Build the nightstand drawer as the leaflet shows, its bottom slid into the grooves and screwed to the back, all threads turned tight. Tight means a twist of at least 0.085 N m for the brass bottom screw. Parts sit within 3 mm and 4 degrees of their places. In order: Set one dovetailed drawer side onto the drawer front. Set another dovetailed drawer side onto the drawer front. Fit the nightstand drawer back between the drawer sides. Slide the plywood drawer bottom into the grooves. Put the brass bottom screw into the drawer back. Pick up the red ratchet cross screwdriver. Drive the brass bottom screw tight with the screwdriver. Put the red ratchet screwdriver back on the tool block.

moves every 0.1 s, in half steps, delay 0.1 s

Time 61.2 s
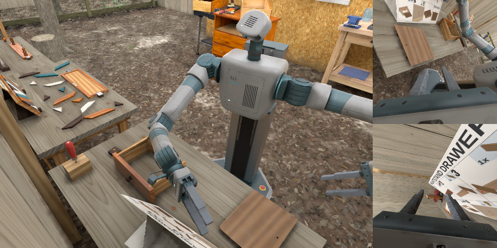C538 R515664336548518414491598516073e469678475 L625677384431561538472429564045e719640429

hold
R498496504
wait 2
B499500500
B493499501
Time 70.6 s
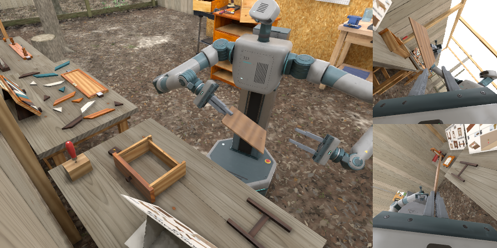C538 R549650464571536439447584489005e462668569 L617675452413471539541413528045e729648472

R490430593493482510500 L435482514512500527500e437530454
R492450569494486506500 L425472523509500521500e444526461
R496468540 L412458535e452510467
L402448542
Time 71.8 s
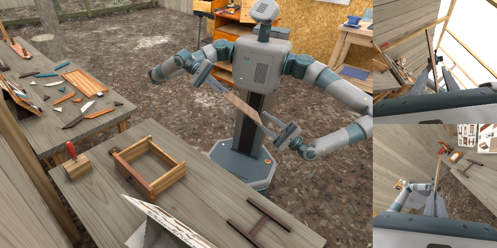C538 R547639480574539446443580480005e458662574 L582659465419453536556420522045e710652459

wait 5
L500500502
L502500502
hold
hold
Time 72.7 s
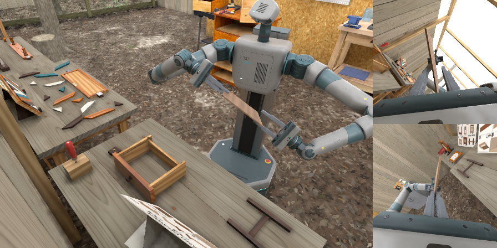C538 R547639480574539446443580480005e458662574 L581658465419454536556420522045e710652459

hold
L498500502
L496502502500500502500
L494502500502500502500
L494502502502500504500
L496500502
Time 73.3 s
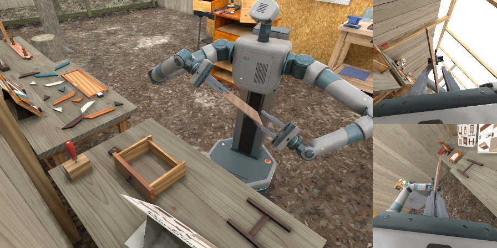C538 R547639480574539446443580480005e458662574 L581659465420453536556420521045e709653458

hold
hold
hold
L500498502500500500460
L498498502500500500460
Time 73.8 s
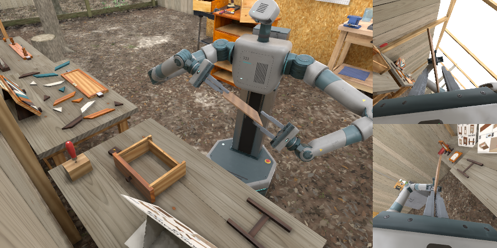C538 R547639480574539446443580480005e458662574 L580659465420452536557421521045e708654458

L498498502500500500460
hold
L500498504
hold
hold
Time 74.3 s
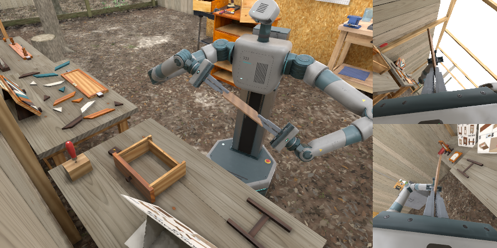C538 R546639480574539446443580480005e458662574 L580659465420452536557421521005e708654458

hold
R500498502498500500525
hold
hold
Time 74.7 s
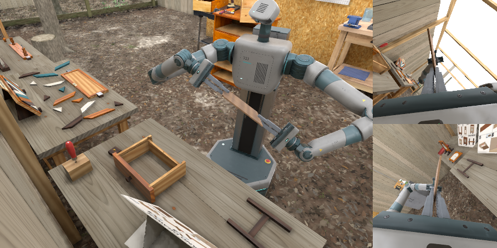C538 R547639480574539446443580479025e458662574 L580659465420452536557421521005e708654458

hold
hold
hold
L500496502
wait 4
R502500504
hold
hold
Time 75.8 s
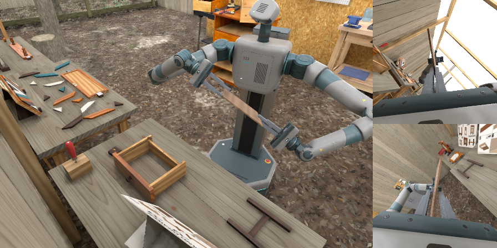C538 R547639480574539446443579479030e458662574 L580659465420452536557420521005e708653458

R500498502
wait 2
R487490513
R473482526
R453462547502500502500
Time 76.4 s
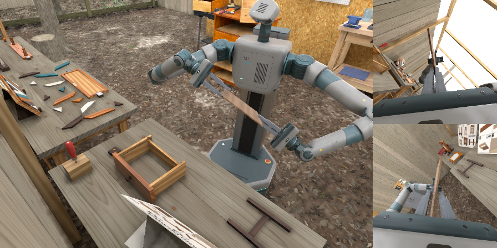C538 R545638481574539445443579479030e458662576 L580659465420452536557420521005e708653458

R444444565504500504500 L498496506
R449420581506500508500 L492500508502498500500
R461406590507500512500 L481508515504492496500
R478394594509500513500 L460522530510482491500e490520499
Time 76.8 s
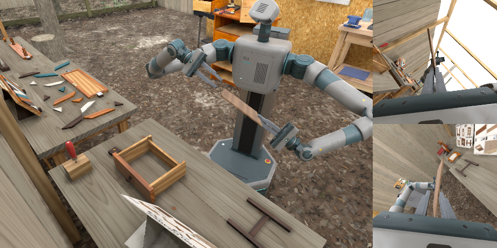C538 R537629491573542446441578481030e454656582 L579659465420452535557420521005e708654458

R486390595511500515500 L439534544515470487500e488538501
R490390593513498515500 L423544557519462485500e476558499
R489396591513498515500 L415550561521460483500
R491400585511498513500 L416554563521460481500
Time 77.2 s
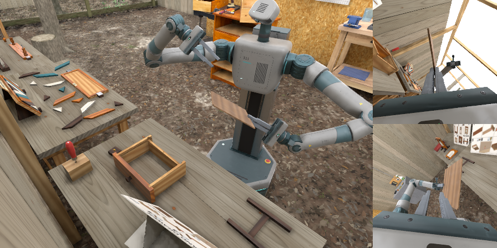C538 R534611507569551449434574486030e451639587 L569665472412456516547415523005e707659458

R491404581509500513500 L418554563521462481500
R491406579509500513500 L418552565521462483500e406610502
R491406581511500513500 L416554567521460483500e372610500
R493408579511500513500 L410560567521456481500e336618508
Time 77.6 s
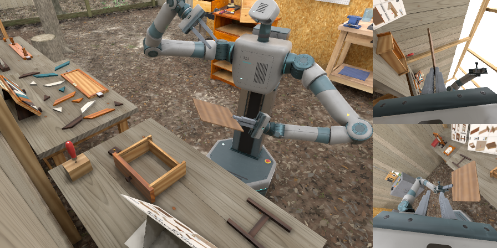C538 R532594520564560452428569490030e452623588 L555674482407465489532408521005e697676459

R494422566509498512500 L404566570523454479500e309630527
R497444548 L402568570523452479500e291636555
R500468528502500504500 L402568572525452478500e283636587
R501486512502500502500 L404566570525452480500e286626615
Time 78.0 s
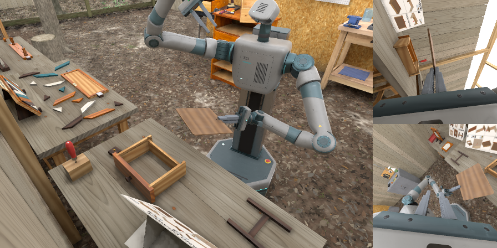C538 R531582530561566455424565492030e455610589 L539684492411479460516402514005e667697462

L406566566523454483500e302608632
R504498502 L411564551521458485500e329582630
L417562525515466489500e376550604
L430558500510476493500e422526567
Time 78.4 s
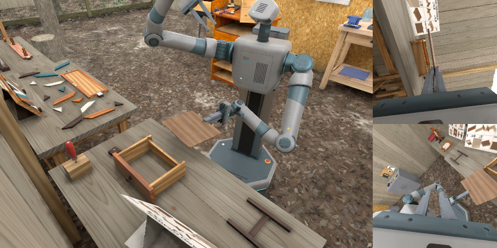C538 R530581531561566456424565493030e455608589 L522696502423495436503400503005e633716482

L447554481504488496500
L463550476
L477538479
R504498502 L489528487
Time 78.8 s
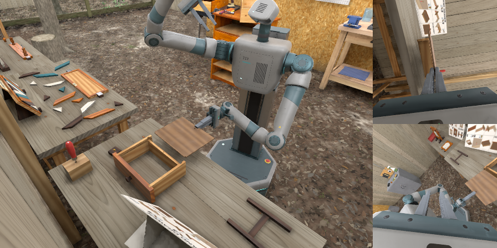C538 R530581531561566456424565493030e455608589 L512706499429500430500400500005e623720491

L496514494
hold
L502498500500500502500
hold
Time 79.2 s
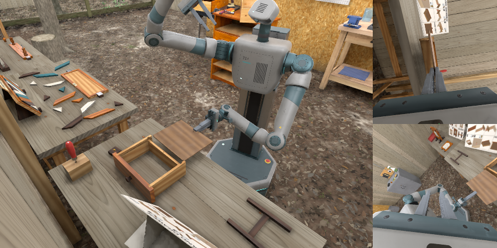C538 R530581531561566456424565493030e455608589 L511709498428500430500400500005e624720491

hold
hold
hold
R506498500
R508498500 L504496500
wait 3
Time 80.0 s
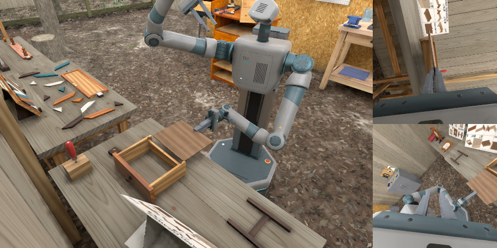C538 R531581531561566456424565493030e455608589 L512708498428500430500400500005e624720491

hold
L504498500498496502500
L504498500498492502500
L502498498
L498498496
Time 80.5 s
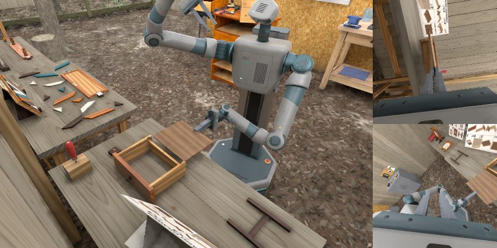C538 R531581531561566456424565493030e455608589 L512709498430499429501400500005e624721492

L496498492
L493498488
L489496487e491488490
L485496483
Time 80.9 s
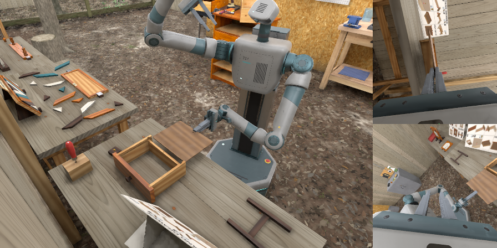C538 R531581531561566456424565493030e455608589 L511709497431499428501400500005e622721493

L483496481
L481498479
L481496479
L481496479
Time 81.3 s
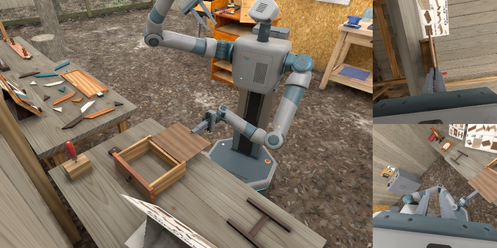C538 R531581531561566456424565493030e455608589 L508709494431499428501400501005e621719491

L487496487
hold
hold
hold
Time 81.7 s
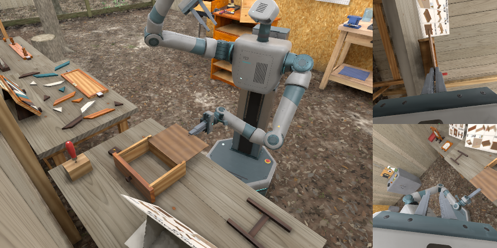C538 R531581531561566456424565493030e455608589 L505709491431499428501400500005e620718491

L494496492
L483498481e486488493
L466498468e479480489
L455498457500500500500e473476488
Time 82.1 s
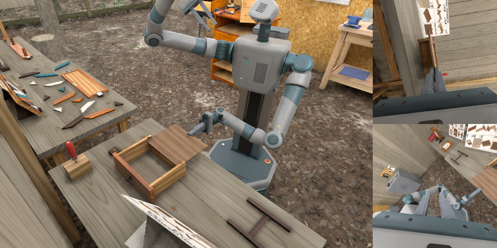C538 R531581531561566456424565493030e455608589 L503709489431499428501400501005e619717490

L449496451e471474488
L449496447e471474488
L449496447e471474490
L447496447e469474492
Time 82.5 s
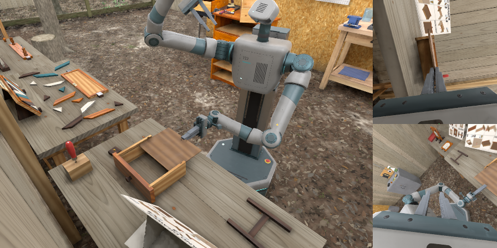C538 R531581531561566456424565493030e455608589 L494709481431499427500400500005e615713488

L447496449e468474494
L447496449e466474496
L449496449e466474498
L449496449e464474500
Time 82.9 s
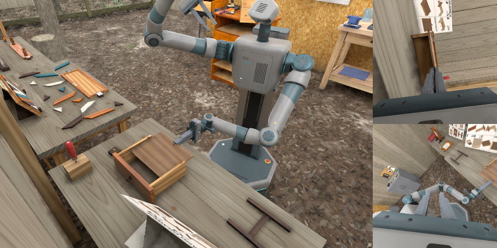C538 R531581531561566456424565493030e455608589 L483709471431499427500400500005e608708487

L453498453e466474500
L459498458e468478502
L470496470e474482502
L481496479
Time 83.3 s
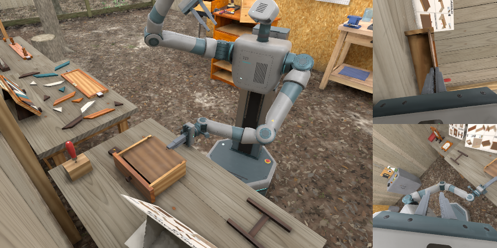C538 R531581531561566456424565493030e455608589 L475709463431499428500400500005e603704487

L489496487
L491496490
hold
hold
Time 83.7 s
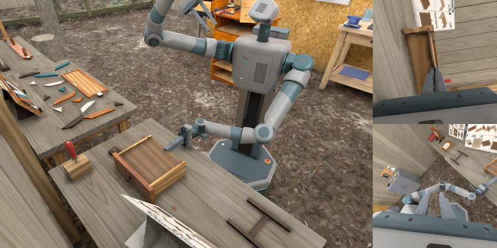C538 R531581531561566456424565493030e455608589 L474709461431500428500400500005e602703487

hold
L502498500500500500525
hold
hold
L504498502
